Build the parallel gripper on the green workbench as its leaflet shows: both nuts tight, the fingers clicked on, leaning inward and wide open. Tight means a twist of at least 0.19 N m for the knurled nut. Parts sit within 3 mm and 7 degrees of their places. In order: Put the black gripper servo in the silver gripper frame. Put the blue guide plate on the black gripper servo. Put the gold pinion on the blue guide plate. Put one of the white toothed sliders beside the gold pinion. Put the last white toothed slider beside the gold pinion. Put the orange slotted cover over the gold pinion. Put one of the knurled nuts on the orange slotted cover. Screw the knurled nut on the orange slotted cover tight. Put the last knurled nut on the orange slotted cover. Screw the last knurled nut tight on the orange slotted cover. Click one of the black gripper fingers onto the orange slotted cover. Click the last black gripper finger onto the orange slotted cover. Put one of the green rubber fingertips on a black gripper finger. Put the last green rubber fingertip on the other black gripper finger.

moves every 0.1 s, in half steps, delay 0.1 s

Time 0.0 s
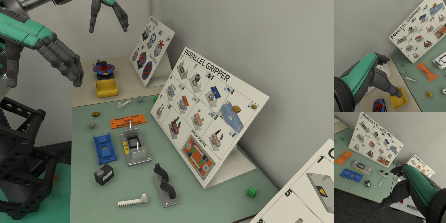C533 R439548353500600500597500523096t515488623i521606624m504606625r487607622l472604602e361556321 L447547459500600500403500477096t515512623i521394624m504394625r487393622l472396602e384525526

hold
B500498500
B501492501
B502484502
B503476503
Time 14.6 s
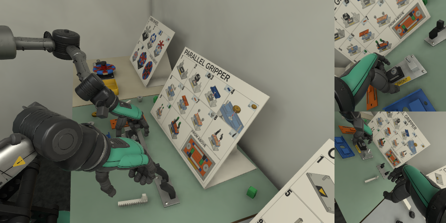C533 R477591328499600500566500575040t515519624i521574626m504574625r488575622l472577609e412553243 L471619400502600501406502466051t515498625i515409626m506457574r490460566l479461559e404564465

L472446493500498500500e499474507
L448456490500496500500e496478511
L425494483500494500500e493500508
L415528481500494500500e491520504
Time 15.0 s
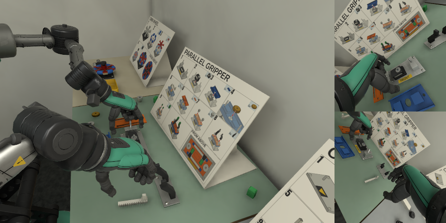C533 R477591328499600500566500575040t515519624i521574626m504574625r488575622l472577609e412553243 L465610399502600501406502465051t515498625i515409626m506457574r490460566l479461559e403560467

L423538484e490524503
L441538489499498503500e494522501
L465530493
L485520496
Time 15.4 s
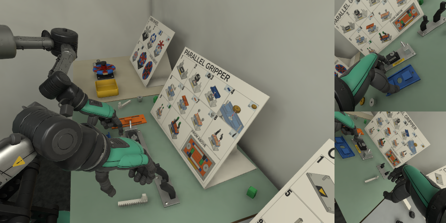C533 R477591328499600500566500575040t515519624i521574626m504574625r488575622l472577609e412553243 L449617395502600500408502462051t515498625i515409626m506457574r490460566l479461559e401564468

L495510498500500500500
hold
hold
hold
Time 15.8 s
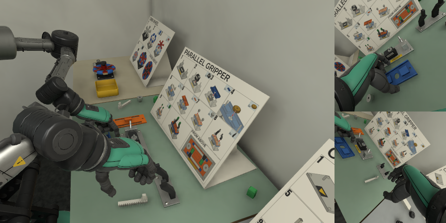C533 R477591328499600500566500575040t515519624i521574626m504574625r488575622l472577609e412553243 L448620395502600500408502462051t515498625i515409626m506457574r490460566l479461559e401566468

hold
L500506500
L500514500501500502500
L500522500
L501522502
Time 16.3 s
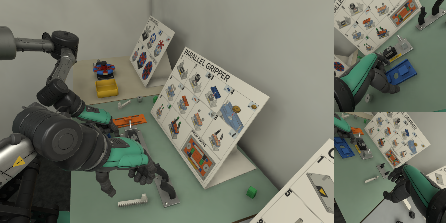C533 R477591328499600500566500575040t515519624i521574626m504574625r488575622l472577609e412553243 L448622395501600500408501462051t515498625i515409626m506457574r490460566l479461559e401567467

L501518502
L498512501
hold
L500500500
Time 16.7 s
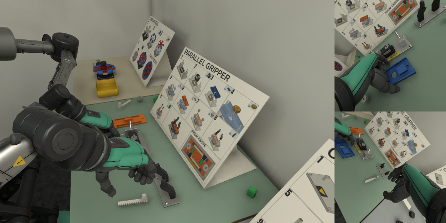C533 R477591328499600500566500575040t515519624i521574626m504574625r488575622l472577609e412553243 L448626395501600500408501462051t515498625i515409626m506457574r490460566l479461559e401568467

hold
L500500500
Lt500498500i500501500
Lt500496500i500503500
Lt500496500
Lt500496500i500503500
Lt500496500i500503500
Lt500496500i500503500
Lt500496500i500503500
Lt500497500i500503500
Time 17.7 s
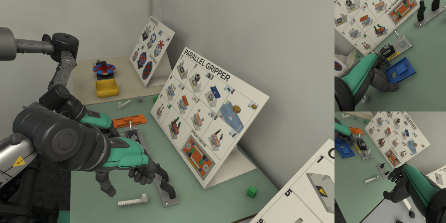C533 R477591328499600500566500575040t515519624i521574626m504574625r488575622l472577609e412553243 L448626395501600500408501462042t515492625i515414626m506457574r490460566l479461559e401569467

Lt500497500i500503500
Lt500497500i500504500
Lt500497500i500504500
Lt500501500i500499500
Lt500493499i500507499m500500499r500500499l500500499
Lt500484498i501515498m500500497r500500497l500500497
L500496500t501478497i502522497
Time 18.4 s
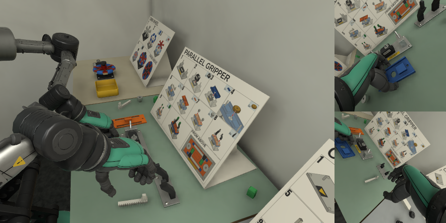C533 R477591328499600500566500575040t515519624i521574626m504574625r488575622l472577609e412553243 L448626395501600500408501462036t515488624i515418626m506457574r490460566l479461559e401569467

L500480500m500500497r500500497l501500497
L506460499t501477496i502523496m500500497r500500497l501499498
L525438501500502500500t502477496m500500497l501499498e509466500
L546422504500506500500m500500497r500500497l500500498e512454501
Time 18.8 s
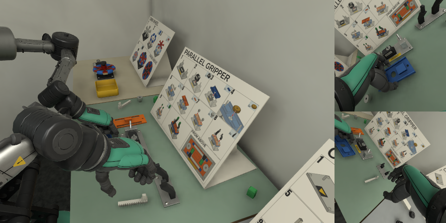C533 R477591328499600500566500575040t515519624i521574626m504574625r488575622l472577609e412553243 L448621395501600500408501461034t515487624i515420625m506457570r490460562l479460556e401567467

L570426506500508500500e513458496
L581442507501508502500m500500497r500499497l500500498e517470489
L581458507e517480485
L568476507499504498500e514488487
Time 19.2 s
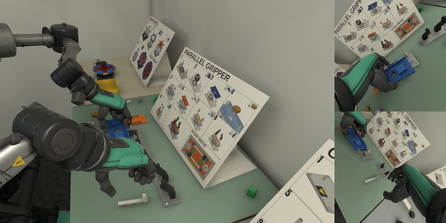C533 R477591328499600500566500575040t515519624i521574626m504574625r488575622l472577609e412553243 L462606396501600501406501466034t515487624i515420625m506457566r490460559l479460553e404559466

L545494505499502498500t501477496m500499498r500499498l500499499
L523508502
L510508502
Lm500499499r499499499l500499499
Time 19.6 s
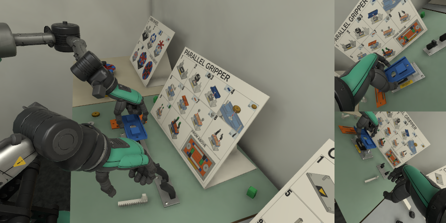C533 R477591328499600500566500575040t515519624i521574626m504574625r488575622l472577609e412553243 L473604397500600501405500468034t515487624i514420625m506456564r490458557l478459552e406557464

hold
hold
hold
L497502499
L496506497500502500500
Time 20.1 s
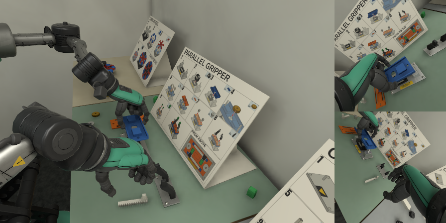C533 R477591328499600500566500575040t515519624i521574626m504574625r488575622l472577609e412553243 L473605397501600500405501468035t515487624i514420625m506455563r490458556l478458551e406558464

L496508497
L497508499500502500500
hold
hold
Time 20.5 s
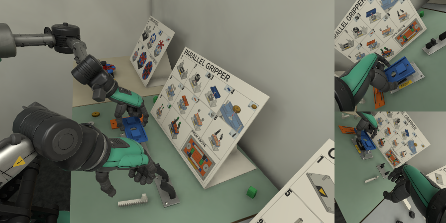C533 R477591328499600500566500575040t515519624i521574626m504574625r488575622l472577609e412553243 L472607397501600500405501469035t515487624i514420625m506455563r490458556l478458551e406558464

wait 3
L500500500
hold
L500502500
L500506500
L497510499
